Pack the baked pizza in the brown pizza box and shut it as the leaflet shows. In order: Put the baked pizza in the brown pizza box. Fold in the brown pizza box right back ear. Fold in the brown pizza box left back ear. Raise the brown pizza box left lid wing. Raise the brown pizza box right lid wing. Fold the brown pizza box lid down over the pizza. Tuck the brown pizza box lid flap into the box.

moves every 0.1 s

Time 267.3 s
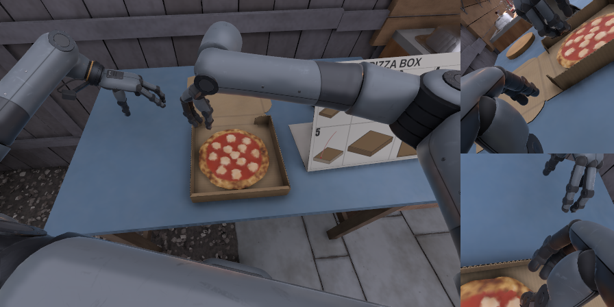C556 R481602350515598486417521553026t517525624i525568625m506568624r487540566e575548303 L434609371520598504404521480096t517513622i529394624m506393625r487460566e387573281 E512556

R482495524518474509500e495526498
R486495524518477508500e494525498 L500500500
R489496524518479507500e495523497
R492497523518482505500e496521496
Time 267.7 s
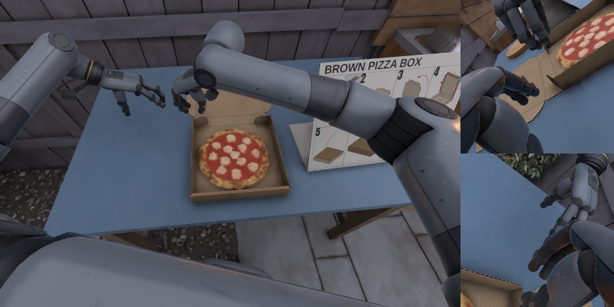C556 R475600361504599517403500524026t517525624i525568625m506568624r487540566e572559302 L434609371520598504404521480096t517513622i529394624m506393625r487460566e387573281 E512556

R494497522517485504500e495520496
R496497520516487503500e495518496
R497498518515489502500e495516496
R499499516513491502500e496513497
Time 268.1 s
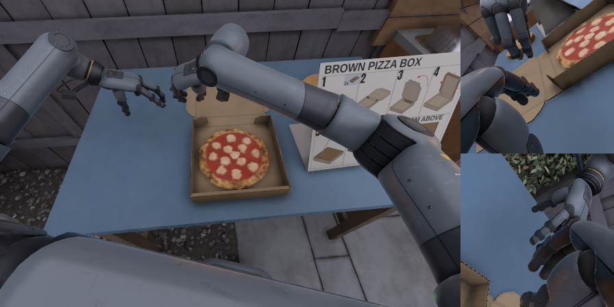C556 R473598371496592539400494504026t517525624i525568625m506568624r487540566e569566300 L434609371520598504404521480096t517513622i529394624m506393625r487460566e387573281 E512556

R500499513511493501500e497511497
R501499511508495501500e498509497
R500500507506497500500e498506498
R500500504504498500500e499503499
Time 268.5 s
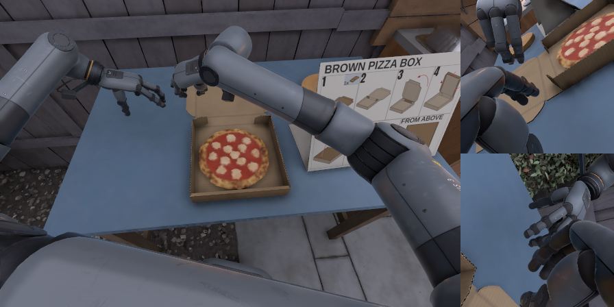C556 R473598375492587549400493496026t517525624i525568625m506568625r487540566e568570299 L434609371520598504404521480096t517513622i529394624m506393625r487460566e387573281 E512556

Re500502499
hold
R500500500
hold
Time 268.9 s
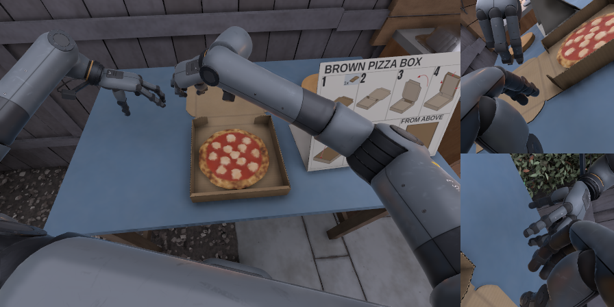C556 R473598376492587549400493496026t517525624i525568625m506568624r487540566e568571299 L434609371520598504404521480096t517513622i529394624m506393625r487460566e387573281 E512556

hold
R500512500t500495500i500505500m500505500
R500530500
R501531500m500504500
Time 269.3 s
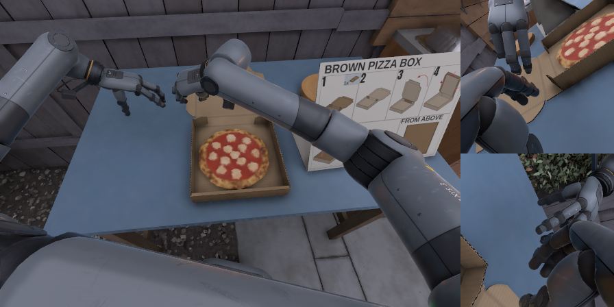C556 R473606376492587549400493496034t517521624i526572625m506573625r487540566e568573298 L434609371520598504404521480096t517513622i529394624m506393625r487460566e387573281 E512556

R500514500
hold
R500499499
hold
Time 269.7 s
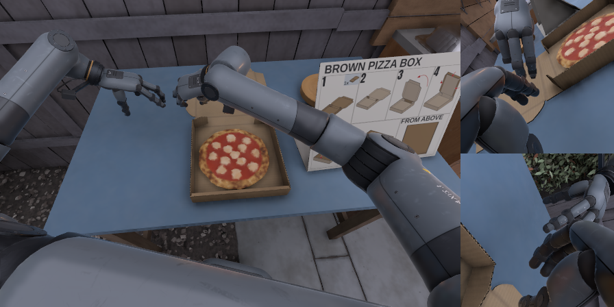C556 R473608376492587549400493496036t517521624i526573625m506573625r487540566e568575297 L434609371520598504404521480096t517513622i529394624m506393625r487460566e387573281 E512556

hold
Li500499500
Lt520488503i501492497m500496499r500501502
Lt550459496i502481490m500485497r500500519
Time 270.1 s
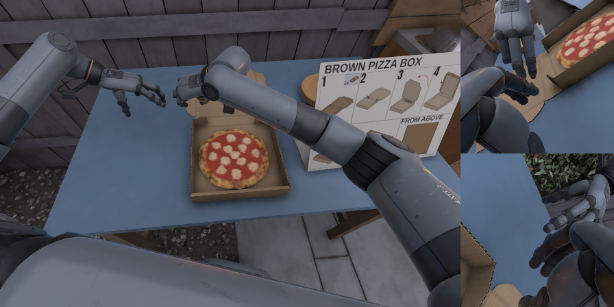C556 R473608376492587549400493496036t517521624i526573625m506573625r487540566e568575297 L434609371520598504404521480096t527508624i529391622m506391624r487460567e387573281 E512556

Lt560429478i504467477m500472491r498470549
Lt537410459i503470477m500463482r494418544
Lt499420455i502480482m500473484r491400513
Lt481449470i501493493r493425487
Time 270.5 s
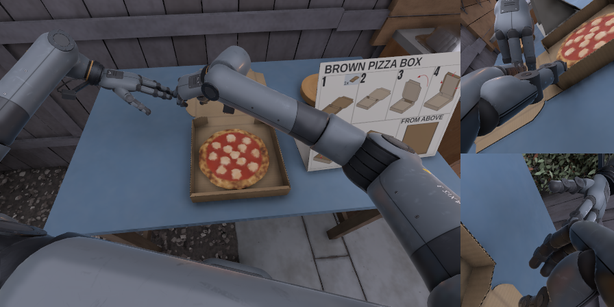C556 R473608376492587549400493496036t517521624i526573625m506573625r487540566e568575297 L434609371520598504404521480039t576412582i533359599m506354608r480376613e387573281 E512556

Li500496495m500492492
Lt492493497r499491492
R500504500 Lt493496498i500499499r499494494
R499518499500501500500 Li500499499
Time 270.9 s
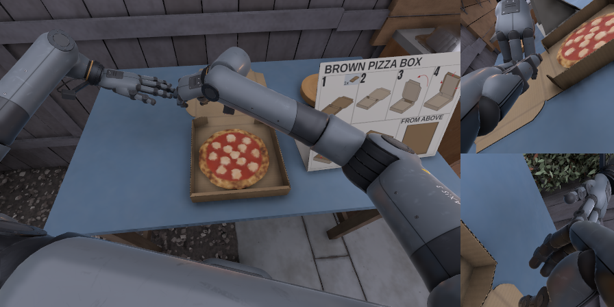C556 R473609376492586549400493496036t517521624i526573625m506573625r487540566e567575297 L434609371520598504404521480030t562399574i533356596m506348602r478357599e387573281 E512556

R498531498 Li500501500
R499530496500501500500 Lt495498500i500499499
R501523494 Lt498499500i500500499
R501514489 Li500501500
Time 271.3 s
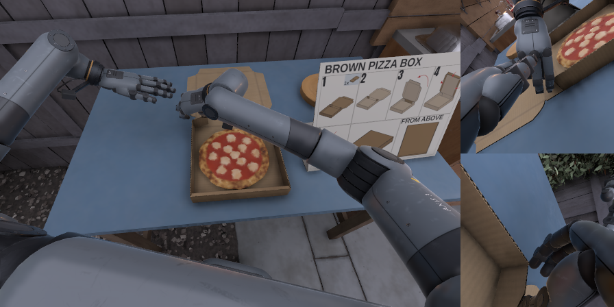C556 R473621374493587549400493498036t517520624i526573625m506573625r487540566e567581294 L434609371520598504404521480028t557396574i533356596m506348602r478356597e387573281 E512556

R501507485 Li500501501
R502503482
R501500480
R500500480
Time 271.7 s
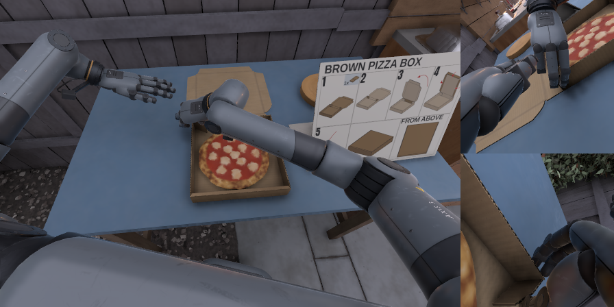C556 R473622367493587550400493497036t517520624i526573625m506573625r487540566e571584291 L434609371520598504404521480028t558397574i533357596m506348602r478356597e387573281 E512556

R499500482
R499500489
hold
hold
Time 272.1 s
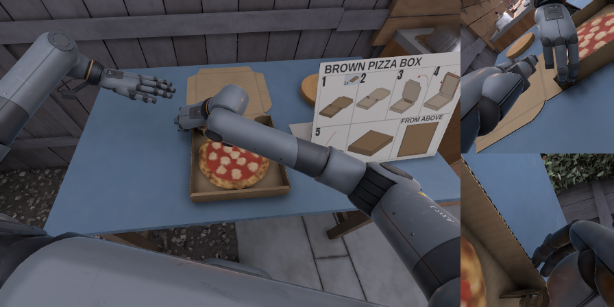C556 R473622362493587550400493498036t517520624i526573625m506573625r487540566e573586289 L434609371520598504404521480028t558397574i533357596m506348602r478356597e387573281 E512556

hold
R500500499t500502500i500498500m500498500 L500507501
R499500498i499494500m500495500 L499513503500501499500
R499500498 L498516504500501498500
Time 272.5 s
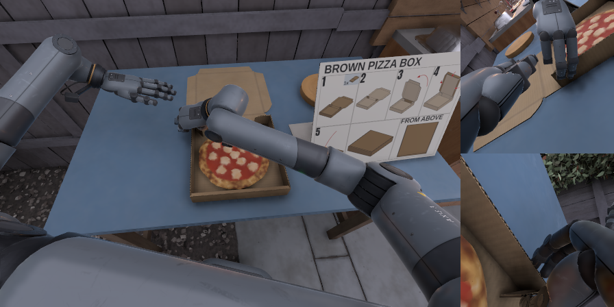C556 R473622362493587549400493497032t517521624i526570625m506570625r487540566e573587289 L433613372522598504404522481028t558397574i533357596m506348602r478356597e388574282 E512556

R499500498i499494500m500495500 L499516503
R499500498i499494500m500495500 L499516502500500499500
R499500498i499494500m500495500 L499515502501500499500
R499500498i499494500m500495500 L499515503501500499500
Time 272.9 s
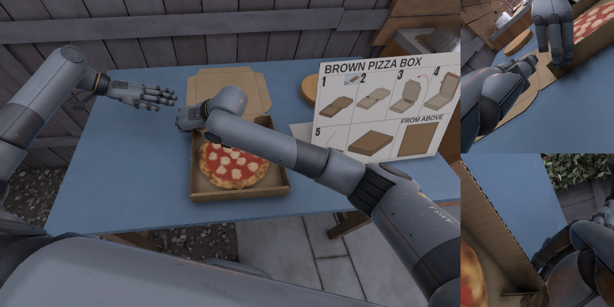C556 R472623361493587549400493498026t516522624i525563625m506565625r487540566e572587289 L433619373523597505405524481028t558397574i533357596m506348602r478356597e390578283 E512556

R499500498i499494500m500495500 L499516503500500499500
R499500498i499494500m500495500 L499516503500500499500
R499500498i499494500m500495500 L498515504501500499500
R499500498i499493500m500495500 L498515503501500499500
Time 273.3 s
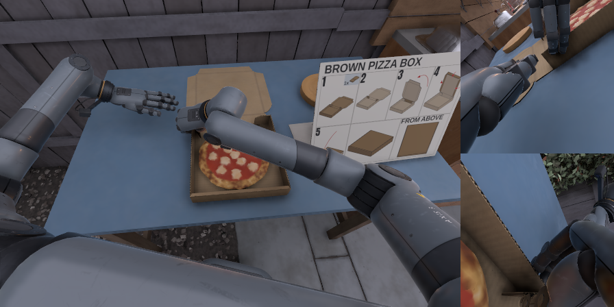C556 R472623360493587549400493497019t516522624i524556625m506559625r487540566e572587289 L432627375525597505405526482028t558397574i533357596m506348602r478356597e393581284 E512556

R499500498i500498499m500495500 L499515503500501499500
R500500498m500494500 L499516503500501499500
R500500498t501510499i500494498m500498499 L499514503500500499500
Rt502521495i499489496m500494496r500500498 L500509501
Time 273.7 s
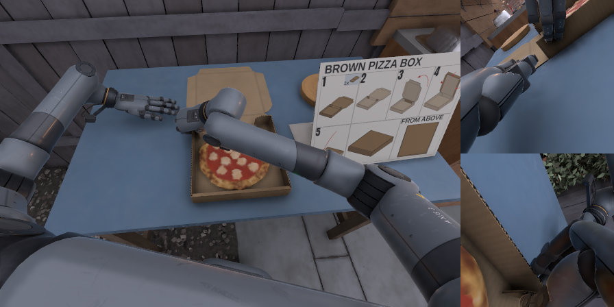C556 R472623359493587549400493497012t517525624i524553625m506555625r487540566e572587289 L432634376527596504406528482028t558397574i533357596m506348602r478356597e396583286 E512556

Rt503530491i499484494m500490493r500500497
Ri499485493m500489493 L500499500501500500500
Rt502523491i499483493m500489494r500500497
Rm500489495r500500497
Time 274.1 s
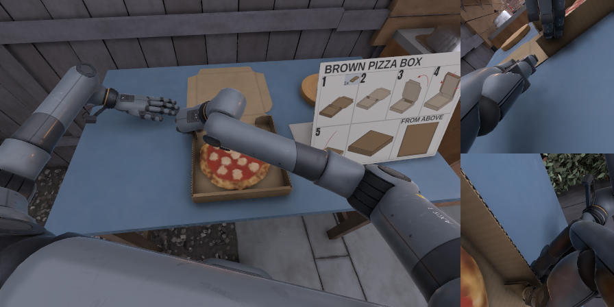C556 R472623359493587549400493497003t517532622i524550624m506552623r487540563e572588289 L432634377527596505406528482028t558397574i533357596m506348602r478356597e396584286 E512556

Rt503523491
R500499500r500500497
R500498500
L499499499
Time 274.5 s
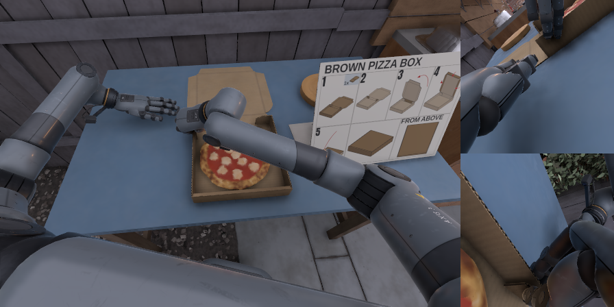C556 R472623359493587549400493497003t517531623i524549624m506551623r487540559e572587289 L432634377527596505406528482028t558397574i533357596m506348602r478356597e396584286 E512556

Rt503524491r500501498
hold
hold
R500492500r500501499
